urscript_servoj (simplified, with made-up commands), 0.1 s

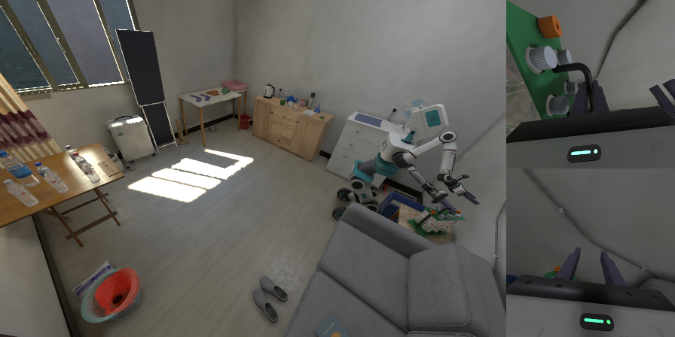R joints 151 -15 145 134 141 59 -138, 542 -351 953, 93 0 -38, 0 -100 0, 50. L joints 44 -8 -72 64 -39 -11 -11, 555 -300 769, 58 -81 -7, 4 -5 100, 13. Torso joints 200. Base. Camera -539 -1898 1783, -33 70 -63, 87 49 8
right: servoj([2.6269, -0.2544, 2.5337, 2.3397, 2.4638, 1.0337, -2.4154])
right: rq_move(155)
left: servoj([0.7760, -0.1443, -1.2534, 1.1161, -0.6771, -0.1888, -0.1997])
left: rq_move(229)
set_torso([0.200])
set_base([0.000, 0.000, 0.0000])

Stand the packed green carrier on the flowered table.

right: servoj([2.6307, -0.2589, 2.5347, 2.3506, 2.4685, 1.0403, -2.4209])
left: servoj([0.7932, -0.1348, -1.2652, 1.1527, -0.6542, -0.2084, -0.1992])
left: rq_move(254)
set_torso([0.201])
